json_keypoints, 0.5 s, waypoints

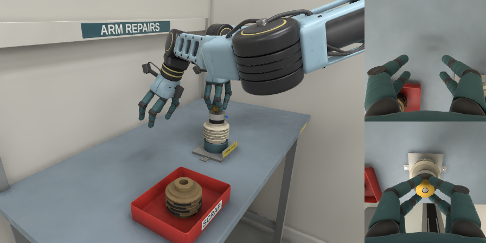R 505 88 164, -1 0 -100, 4 -100 0, 11, tips 19 -14 130, 19 14 130, -19 14 130, -19 -14 130. L 604 283 171, 41 4 -91, 3 -100 -3, 60, tips 19 38 131, 19 -39 131, -19 -39 131, -19 38 131. Base. Camera 129 825 438, 53 -76 -37, -82 -57 -1
{"right": {"points": [505.9, 88.0, 284.4, 504.6, 103.8, 164.4, 505.8, 72.6, 164.3], "thumb": [19.0, -13.6, 130.1], "index": [18.6, 13.9, 129.9], "middle": [-18.6, 13.8, 130.2], "ring": [-18.6, -14.2, 130.2]}, "left": {"points": [555.4, 278.9, 280.3, 605.4, 243.0, 169.7, 603.0, 323.3, 171.7], "thumb": [18.6, 38.1, 131.0], "index": [18.6, -38.5, 131.1], "middle": [-18.6, -38.6, 131.2], "ring": [-18.6, 38.0, 131.1]}, "base": [0.0, 0.0, 0.000]}

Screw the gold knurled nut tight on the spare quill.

{"right": {"points": [506.1, 87.8, 285.1, 504.5, 109.5, 165.1, 506.1, 66.2, 165.1], "thumb": [18.8, -20.1, 130.6], "index": [18.6, 20.2, 130.3], "middle": [-18.6, 20.7, 130.8], "ring": [-18.6, -20.6, 130.9]}, "left": {"points": [555.4, 279.0, 280.3, 605.4, 242.9, 169.8, 603.0, 323.4, 171.7], "thumb": [18.6, 37.9, 131.0], "index": [18.6, -38.9, 131.2], "middle": [-18.6, -38.3, 131.2], "ring": [-18.6, 37.9, 131.2]}, "base": [0.1, 0.1, 0.000]}
